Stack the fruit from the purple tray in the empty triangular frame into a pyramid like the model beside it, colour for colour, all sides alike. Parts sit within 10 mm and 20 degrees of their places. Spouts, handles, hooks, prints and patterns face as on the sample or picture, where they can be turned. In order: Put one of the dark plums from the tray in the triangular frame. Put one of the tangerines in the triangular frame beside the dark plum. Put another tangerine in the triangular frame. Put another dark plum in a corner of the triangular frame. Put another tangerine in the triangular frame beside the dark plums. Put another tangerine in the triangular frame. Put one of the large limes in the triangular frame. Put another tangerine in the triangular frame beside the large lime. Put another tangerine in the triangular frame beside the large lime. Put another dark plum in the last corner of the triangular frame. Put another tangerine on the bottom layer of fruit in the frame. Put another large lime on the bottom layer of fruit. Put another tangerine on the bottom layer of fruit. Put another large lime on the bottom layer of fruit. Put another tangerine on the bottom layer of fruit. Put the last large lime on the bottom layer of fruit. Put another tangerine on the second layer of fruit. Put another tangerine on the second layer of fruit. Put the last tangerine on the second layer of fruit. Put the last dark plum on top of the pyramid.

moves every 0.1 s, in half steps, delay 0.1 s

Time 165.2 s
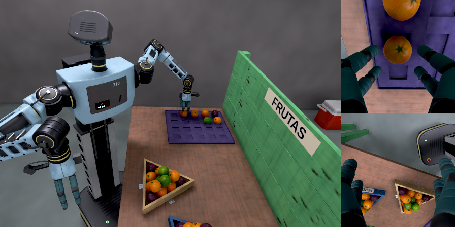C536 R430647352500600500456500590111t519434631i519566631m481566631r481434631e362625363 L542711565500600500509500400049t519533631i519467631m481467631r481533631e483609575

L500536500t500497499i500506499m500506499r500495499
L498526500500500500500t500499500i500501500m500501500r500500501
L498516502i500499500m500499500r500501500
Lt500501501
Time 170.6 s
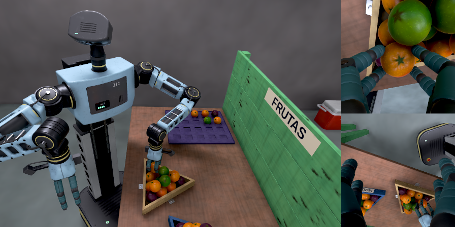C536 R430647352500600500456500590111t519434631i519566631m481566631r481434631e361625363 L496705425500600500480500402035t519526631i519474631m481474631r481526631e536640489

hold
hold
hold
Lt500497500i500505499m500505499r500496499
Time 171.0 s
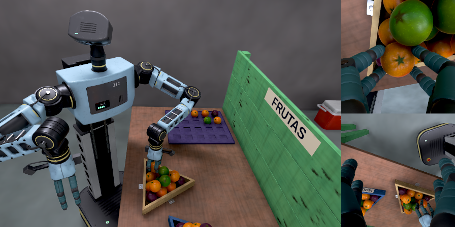C536 R430647352500600500456500590111t519434631i519566631m481566631r481434631e361625363 L496705425500600500480500402035t519526631i519474631m481474631r481526631e536640489

Lt500499500i500499500m500499500r500499500
Lt500502500i500498500m500498500r500502500
Lt500503500i500497500m500497500r500503500
hold
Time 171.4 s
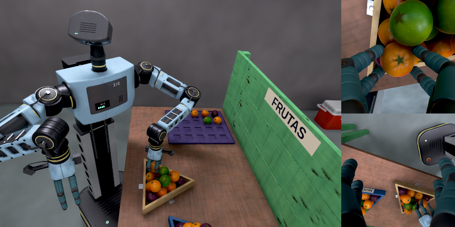C536 R430647352500600500456500590111t519434631i519566631m481566631r481434631e361625363 L496705425500600500480500402040t519528631i519472631m481471631r481528631e536640489

hold
L500486502
L500466504
L509442515
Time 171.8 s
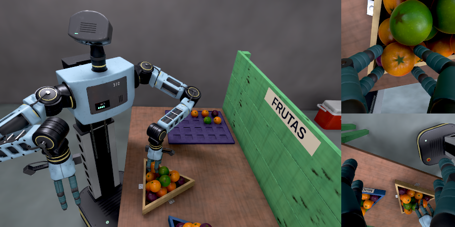C536 R430648352500600500456500590111t519434631i519566631m481566631r481434631e361625363 L496702426500600500480500402042t519529631i519471631m481470631r481529631e537639490

L525426536r500501500
L544428564500498500500t500505500i500495500m500495500r500505500
L562446588500496500500
L574468605502494500500t500504500r500504500
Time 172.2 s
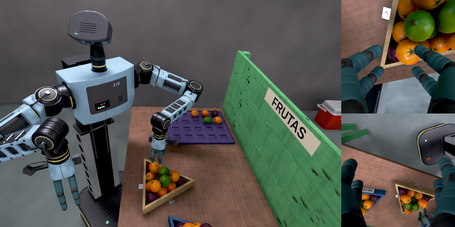C536 R430648352500600500456500590111t519434631i519566631m481566631r481434631e361625363 L502691434500600500481500402048t519533631i519468631m481467631r481532631e541633501

L580484612502492500500t500502500
L580496614502492500500
L580502614502492498500i500499500
L580504614502492498500
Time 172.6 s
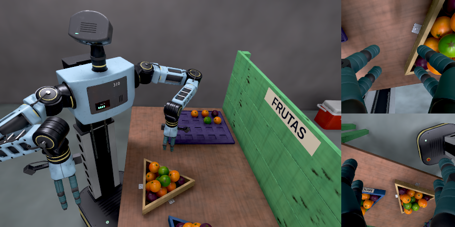C536 R430647352500600500456500590111t519434631i519566631m481566631r481434631e361625363 L518689456500600500486500401052t519534631i519466631m481466631r481534631e539627527

L580506614502492500500
L578506614500492500500
L578506614500490500500
L578506614502490498500
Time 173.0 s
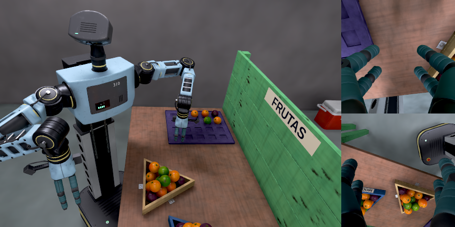C536 R430647352500600500456500590111t519434631i519566631m481566631r481434631e361625363 L531690474499600499491499400052t519534631i519466631m481466631r481534631e528620549

L578506614502492498500e433470574
L578506612502492498500
L578506610500492500500
L578506612500490500500
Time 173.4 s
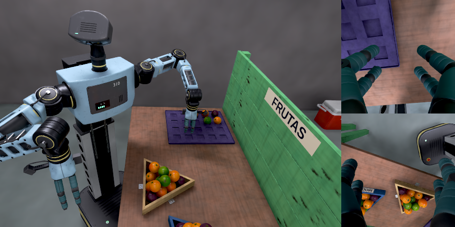C536 R430647352500600500456500590111t519434631i519566631m481566631r481434631e362625363 L547692496499600500497499400052t519534631i519466631m481466631r481534631e516614561

L578506612500492498500
L580506612502492498500
L578506612502492498500e477494514
Re500496500 L578506612502490498500e485502509
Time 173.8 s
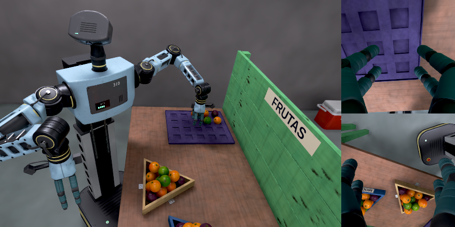C536 R430647352500600500456500590111t519434631i519566631m481566631r481434631e362625363 L559693514499600500501500400052t519534631i519466631m481466631r481534631e509611565

L578508610500490498500e496506504
L578512610500492498500e504506498
L576518610502492498500e519510490
L572530605502494498500e528516485
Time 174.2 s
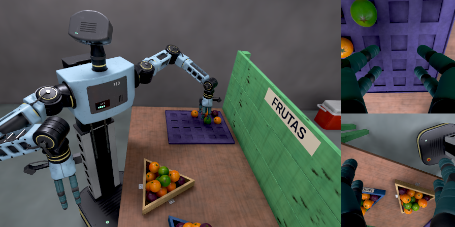C536 R430647352500600500456500590111t519434631i519566631m481566631r481434631e361625363 L573695534500600499507499400052t519534631i519466631m481466631r481534631e509613566

L567546595
L551556573
L530558543
L512544517
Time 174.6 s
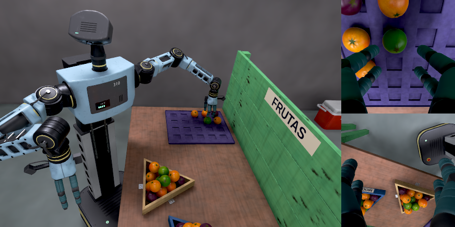C536 R430647352500600500456500590111t519434631i519566631m481566631r481434631e361624363 L584705548499600499509500400052t519534631i519466631m481466631r481534631e516616561

L502524502
L498508498
hold
hold
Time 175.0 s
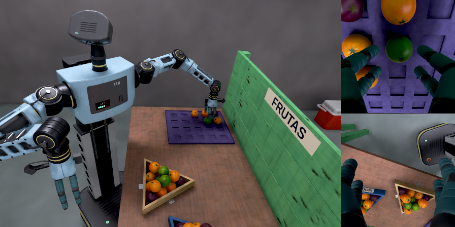C536 R430647352500600500456500590111t519434631i519566631m481566631r481434631e361624363 L584707548500600500508500400052t519534631i519466631m481466631r481534631e517616560

hold
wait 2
L496498498
L494498497
L496498498
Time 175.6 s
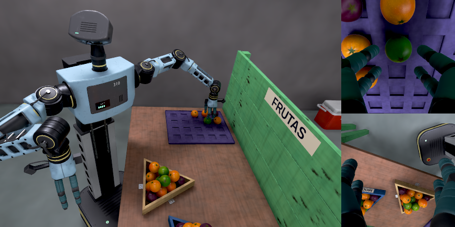C536 R430647352500600500456500590111t519434631i519566631m481566631r481434631e361624363 L584707548500600500509500400052t519534631i519466631m481466631r481534631e517616560

hold
hold
L498512500500498500500
L498528502i500501500m500501500r500499500
L498540502t500496500i500506500m500506500r500494500
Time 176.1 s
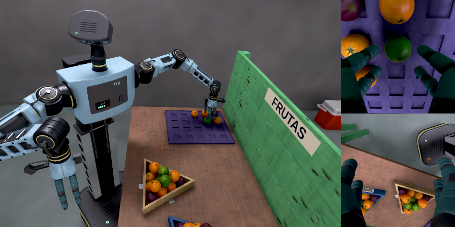C536 R430647352500600500456500590111t519434631i519566631m481566631r481434631e361624363 L584709548500600500509500400052t519534631i519466631m481466631r481534631e518617560

L498542502i500503500m500504500r500497500
L498534500i500505500m500505500r500495500
L498526500t499500500i500500501m500501500r500499500
L498514500t499500500r500501500
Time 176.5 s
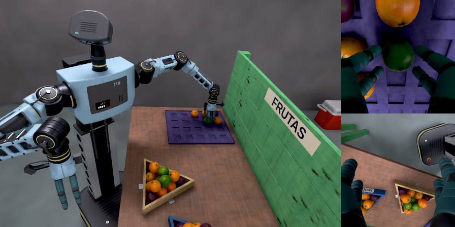C536 R430647352500600500456500590111t519434631i519566631m481566631r481434631e361624363 L584716548500600500509500400044t519531631i519470631m481470631r481530631e521618557

Li500499500m500499500r500501500
hold
Lt501495500i500506499m500505500r500495500
Li500505500m500505500
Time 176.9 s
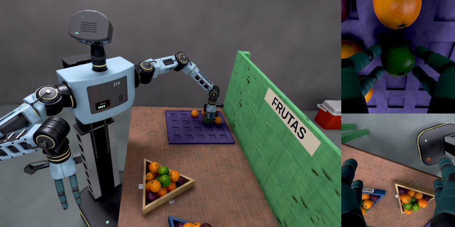C536 R430647352500600500456500590111t519434631i519566631m481566631r481434631e361624363 L584717548500600500509500400043t518530631i519470631m481471631r481530631e521619557

Lt500495500i500505500r500495500
Lt500495500i500505500m500499500r500495500
Lt500499500i500501500m500502500r500498500
Lt500497499i500507498m500508498r500494498
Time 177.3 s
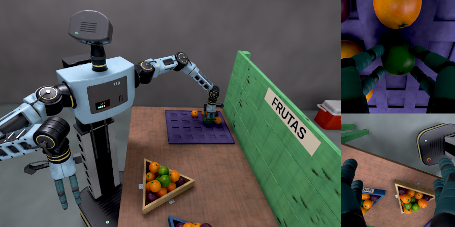C536 R430647352500600500456500590111t519434631i519566631m481566631r481434631e361624363 L584717548500600500509500400036t519526631i519473631m481472631r481526631e521619557

L498496502t500497499i500508498m500510498r500493498
L498476502t500496499m500508498
L494450497i500506499
L486422481500502500500
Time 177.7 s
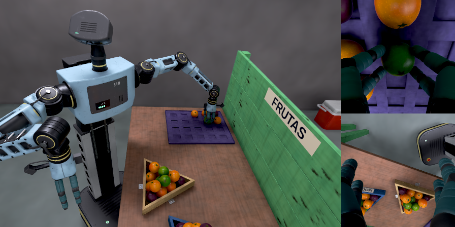C536 R430647352500600500456500590111t519434631i519566631m481566631r481434631e361624363 L584714548500600500509500400034t519525631i519475631m481474631r481526631e520618558

L474406461500506498500t500496499i500506499r500493499e452480538
L460410436501512494500t500495499i500508498m500508499r500491498
L448426415501520492500i500509498m500509498
L439446400503528490500t500495499r500491498
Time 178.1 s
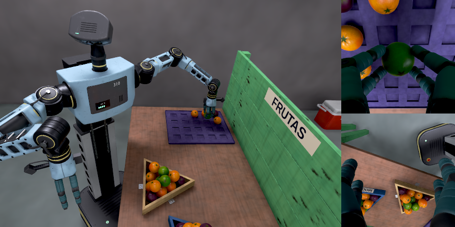C536 R430647352500600500456500590111t519434631i519566631m481566631r481434631e361625363 L578699538503600501503501400033t519525631i519475631m481475631r481525631e511614565

L434462391505532490500i500508498
L430474387505534490500
L428482387505534490500e504500496
L428486387505534490500e515506491
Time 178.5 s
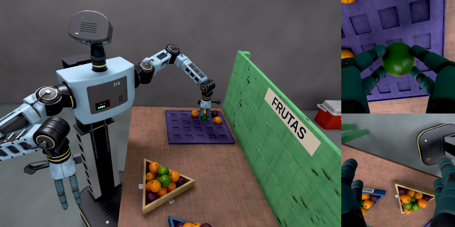C536 R430647352500600500456500590111t519434631i519566631m481566631r481434631e361625363 L565693516511599504481506402033t519525631i519476631m481475631r481525631e509611566

L428488387505534488500e526512484
L428490387505534488500e536514477
L426490387507534489500
L426490389509534491500
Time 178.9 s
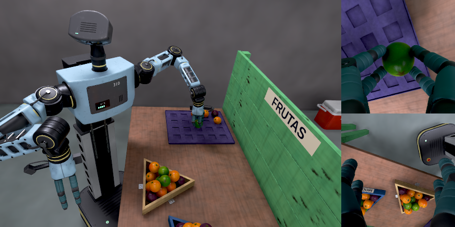C536 R430647352500600500456500590111t519434631i519566631m481566631r481434631e361625363 L554691498519598505464511408032t519525631i519476631m481475631r481525631e514614562

L426488389509534491500
L426490391509534491500
L426488391509534489500
L426490393511532489500
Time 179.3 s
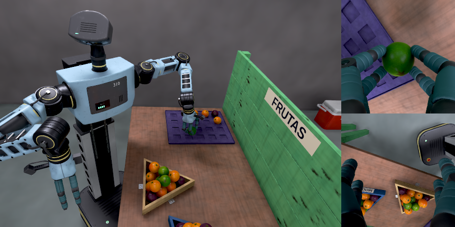C536 R430647352500600500456500590111t519434631i519566631m481566631r481434631e361625363 L540689476527596507444521420032t519525631i519476631m481475631r481525631e528620550

L426488391511532491500
L424490392513532491500e562546353
L424488392513532491500e547538340
L424490394515532489500
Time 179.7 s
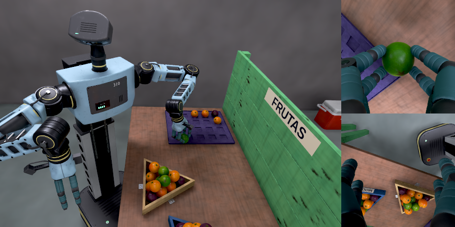C536 R430647352500600500456500590111t519434631i519566631m481566631r481434631e361625363 L529688459533594508433530432032t519525631i519476631m481475631r481525631e539628525

L422488392515532491500e514522329
L420490392515532491500e499492323
L420490394515532491500e482460324
L421492396515532491500e464444330
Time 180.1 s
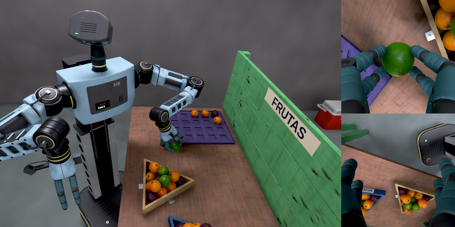C536 R430647352500600500456500590111t519434631i519566631m481566631r481434631e361625363 L515686439541591511424540450032t519525631i519476631m481475631r481525631e540629493

L421496396515532491500e445432338
L421504396513528493500e428436349
L425516399511522495500e414454367
L434540411506514497500
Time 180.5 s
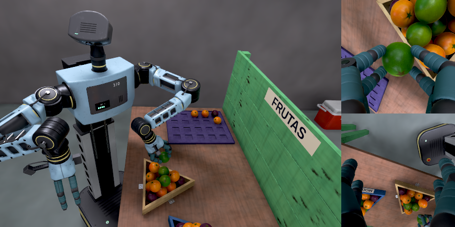C536 R430647352500600500456500590111t519434631i519566631m481566631r481434631e361624363 L502687420548587512419549468032t519525631i519476631m481475631r481525631e528618465

L448564431502508498500
L468578461
L485576485
L496560500498502504500
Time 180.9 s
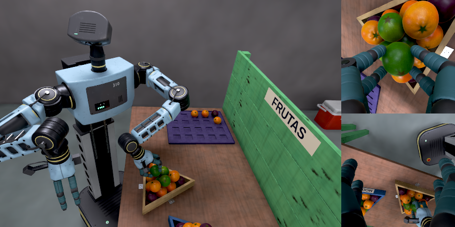C536 R430648352500600500456500590111t519434631i519566631m481566631r481434631e361625363 L495699411549586512419551471032t519525631i519476631m481475631r481525631e518624455

L500542504
L500524504
hold
hold
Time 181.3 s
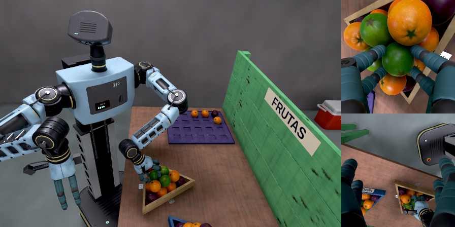C536 R430647352500600500456500590111t519434631i519566631m481566631r481434631e361625363 L495705411548587511418550471032t519525631i519476631m481475631r481525631e518627455

hold
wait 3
L501500506
hold
hold
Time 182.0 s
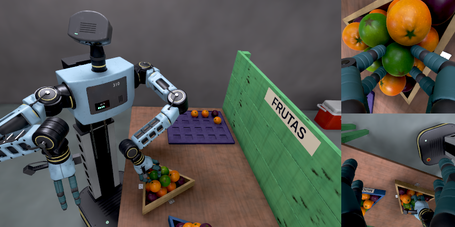C536 R430648352500600500456500590111t519434631i519566631m481566631r481434631e361625363 L495705411548587511418549471032t519525631i519476631m481475631r481525631e518627455

hold
Lt500496499i500506499m500506499r500493498
Lt500498500i500502500m500502500r500497500
Lt500501500i500499500m500499500r500501500
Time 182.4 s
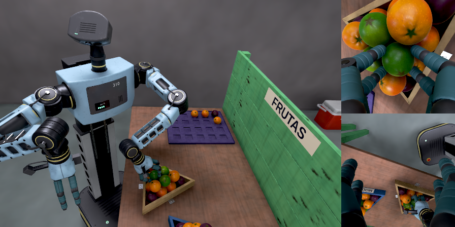C536 R430648352500600500456500590111t519434631i519566631m481566631r481434631e361625363 L495705411548587511418549471033t519525631i519476631m481475631r481525631e518627455

Lt500503500i500497500m500497500r500503500
Lt500504500i500496500m500496500r500504500
hold
Lm500499500
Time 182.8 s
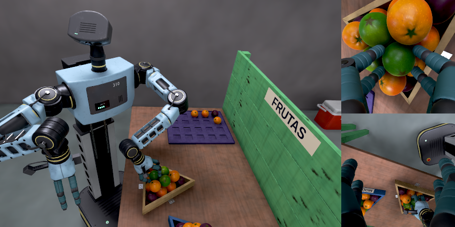C536 R430647352500600500456500590111t519434631i519566631m481566631r481434631e361625363 L495705411548587511418549471040t519529631i519473631m481471631r481529631e518627455

Li500498500
L500498502i500498500
L496484500i500498500
L492466495
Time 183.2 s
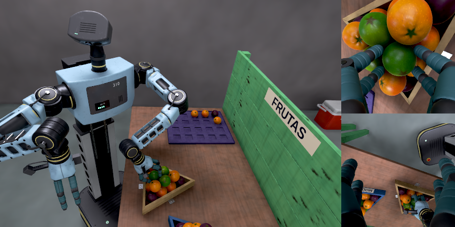C536 R430648352500600500456500590111t519434631i519566631m481566631r481434631e361625363 L495703411548587511418549471042t519529631i519471631m481471631r481530631e518626455

L485440505500498500500
L484422521498496500500t500504500i500495500m500495500r500504500
L509428553496492502500t500505500r500505500
L543446580492486503500m500495500
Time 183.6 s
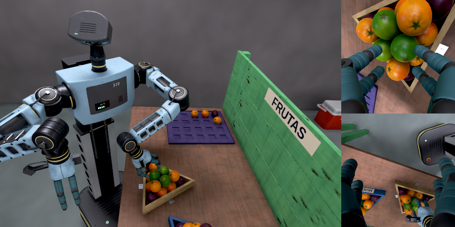C536 R429648352500600500456500590111t519434631i519566631m481566631r481434631e361625363 L493693414548587511418549469048t519532631i519468631m481468631r481532631e521620457

L573470597489480505500
L585486602485474507500
L589496605485472509500i500499500
L587500605485470509500
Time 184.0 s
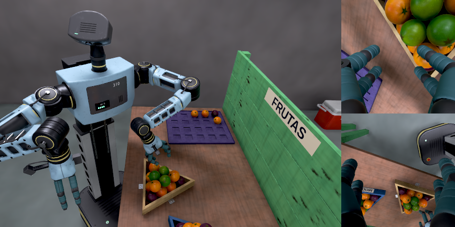C536 R430647352500600500456500590111t519434631i519566631m481566631r481434631e361625363 L509689433542591509422540452052t519534631i519466631m481466631r481534631e535616477

L585504604487470509500
L585506604487470509500
L582506606487470509500
L580506610487470509500
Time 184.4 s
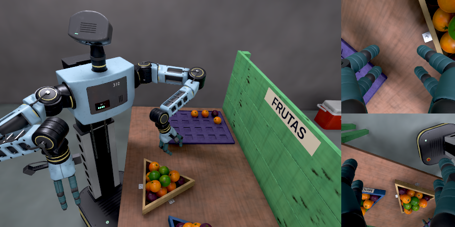C536 R430648352500600500456500590111t519434631i519566631m481566631r481434631e361625363 L522690449535593508429532437052t519534631i519466631m481466631r481534631e542616506

L576506612489468509500
L572506613489468509500
L568506615489468509500
L563506616489468509500
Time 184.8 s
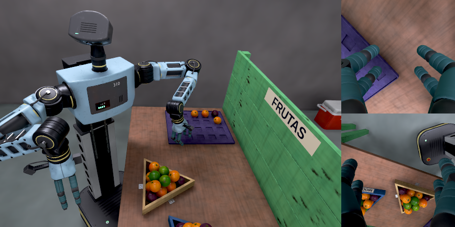C536 R430647352500600500456500590111t519434631i519566631m481566631r481434631e361625363 L535691468528596506441522423052t519534631i519466631m481466631r481534631e535619537

L561506618491468509500
L557504620491468509500
L553504621491468509500e394522597
L549506623491468509500e394522582
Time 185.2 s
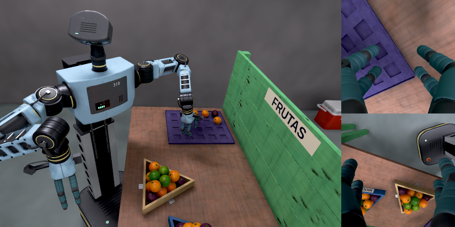C536 R430647352500600500456500590111t519434631i519566631m481566631r481434631e361625363 L546692490520598505456514411052t519534631i519466631m481466631r481534631e518622560

L543506625493468509500e399522565
L540506626493468509500
L536504628495468510500
L532506628495468510500e431504528
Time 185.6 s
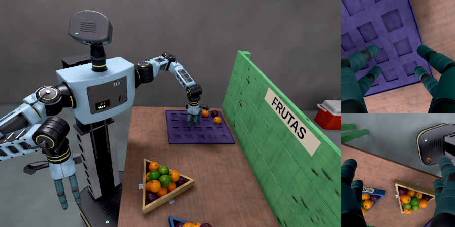C536 R430647352500600500456500590111t519434631i519566631m481566631r481434631e361625363 L553693512513599503474506404052t519534631i519466631m481466631r481534631e500625570

L530504627495470510500e440508520
L526506629495470510500e451510513
L524506629497470510500e461504510
L522510631497468510500e473506506
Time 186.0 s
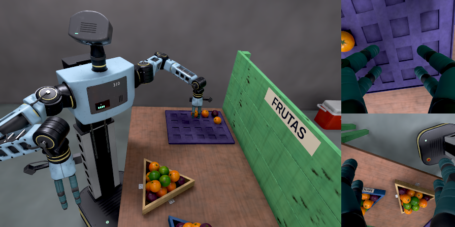C536 R430647352500600500456500590111t519434631i519566631m481566631r481434631e361625363 L558695538505600501494501400052t519534631i519466631m481466631r481534631e490626573

L520516628499472510500e486504503
L518522626499476508500e492504501
L515536618501484506500e498504500
L512550604502490502500e508512497
